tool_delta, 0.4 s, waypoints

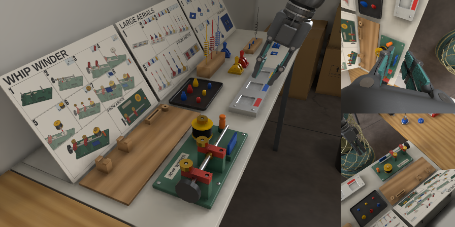R 225 334 682, -33 94 4, 83 31 -46, 30. Camera 537, -3 55 84, 100 5 0

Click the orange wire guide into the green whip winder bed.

R502504495501499500500
